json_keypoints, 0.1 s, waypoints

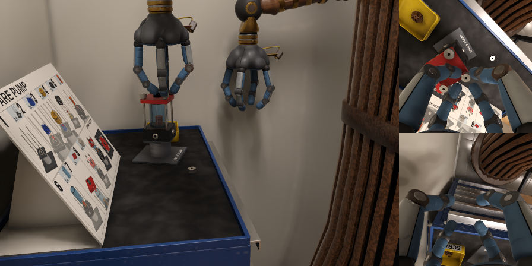R 200 -330 104, 0 0 -100, 54 84 0, 62, tips 0 -40 179, 41 0 179, -1 41 178, -40 0 179. L 462 -143 199, 0 0 -100, -100 9 0, 28, tips 0 23 179, 24 0 179, 0 -24 178, -24 0 179. Base. Camera 490 804 382, -11 -94 -31, -99 13 -2
{"right": {"points": [200.0, -329.9, 223.9, 178.1, -364.2, 103.9, 222.2, -295.4, 104.0], "thumb": [0.0, -40.5, 178.8], "index": [40.7, -0.2, 179.4], "middle": [-0.5, 40.9, 178.4], "ring": [-40.2, 0.0, 179.2]}, "left": {"points": [462.8, -142.6, 318.9, 438.6, -140.6, 199.0, 486.0, -144.7, 198.8], "thumb": [0.0, 23.3, 178.8], "index": [23.7, -0.2, 178.9], "middle": [0.0, -23.9, 178.4], "ring": [-23.5, -0.2, 178.7]}, "base": [0.0, 0.0, 0.000]}

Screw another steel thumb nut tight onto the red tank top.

{"right": {"points": [200.3, -329.6, 223.5, 178.3, -364.2, 103.6, 222.4, -295.3, 103.5], "thumb": [0.0, -40.6, 178.8], "index": [40.8, -0.2, 179.4], "middle": [-0.5, 41.0, 178.4], "ring": [-40.3, 0.0, 179.1]}, "left": {"points": [462.6, -142.9, 318.4, 440.5, -152.4, 198.4, 484.5, -133.6, 198.4], "thumb": [0.0, 23.1, 177.9], "index": [23.2, -0.2, 177.8], "middle": [0.3, -24.1, 178.4], "ring": [-23.3, -0.1, 178.8]}, "base": [0.0, 0.5, 0.001]}
